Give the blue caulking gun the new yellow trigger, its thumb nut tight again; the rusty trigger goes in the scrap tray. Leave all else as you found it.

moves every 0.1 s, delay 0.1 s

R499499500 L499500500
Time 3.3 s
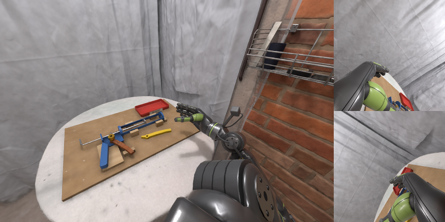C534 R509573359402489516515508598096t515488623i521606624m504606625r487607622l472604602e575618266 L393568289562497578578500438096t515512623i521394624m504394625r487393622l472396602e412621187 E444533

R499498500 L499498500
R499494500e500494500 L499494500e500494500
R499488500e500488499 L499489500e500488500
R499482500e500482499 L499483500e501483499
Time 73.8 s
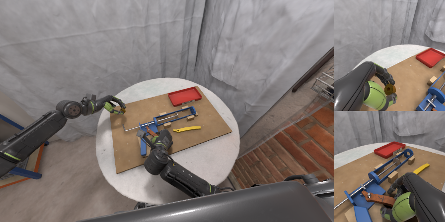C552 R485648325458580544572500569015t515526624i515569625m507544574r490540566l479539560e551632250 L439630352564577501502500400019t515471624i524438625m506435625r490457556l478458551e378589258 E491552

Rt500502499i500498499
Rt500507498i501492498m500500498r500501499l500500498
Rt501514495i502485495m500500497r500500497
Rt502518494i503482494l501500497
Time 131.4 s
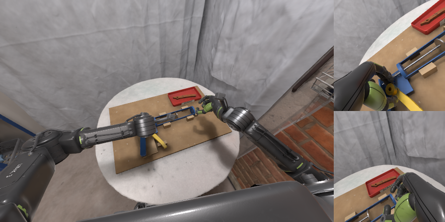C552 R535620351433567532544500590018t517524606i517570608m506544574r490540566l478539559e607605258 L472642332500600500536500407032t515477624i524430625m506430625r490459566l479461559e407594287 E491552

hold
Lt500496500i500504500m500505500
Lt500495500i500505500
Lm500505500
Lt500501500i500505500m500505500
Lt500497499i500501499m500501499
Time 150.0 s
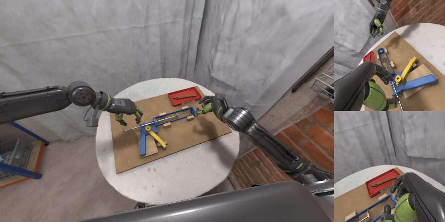C552 R535621351433567532544500590018t517524606i517570608m506544574r490540566l478539559e607606258 L455619326500600500406500467037t515479624i524427626m506427626r490460566l479461559e376551274 E491552

L484495494499502500500
L493496497
hold
hold
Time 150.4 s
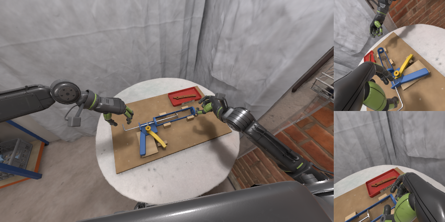C552 R535620352433567532544500590018t517524606i517570608m506544574r490540566l478539559e608605259 L448615324500600500405500469037t515479624i524427626m506427626r490460566l479461559e373550268 E491552

hold
hold
hold
hold
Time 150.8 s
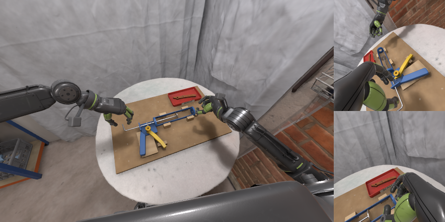C552 R535620351433567532544500590018t517524606i517570608m506544574r490540566l478539559e607605258 L448616324500600499405500468037t515479624i524427626m506427626r490460566l479461559e373550268 E491552

hold
hold
hold
hold
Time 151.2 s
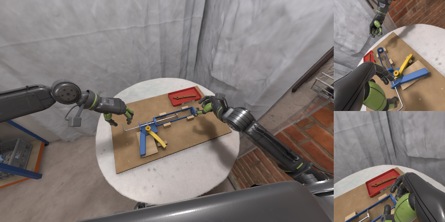C552 R535620351433567532544500590018t517524606i517570608m506544574r490540566l478539559e607605258 L448616324500600499405500468037t515479624i524427626m506427626r490460566l479461559e373550268 E491552

done
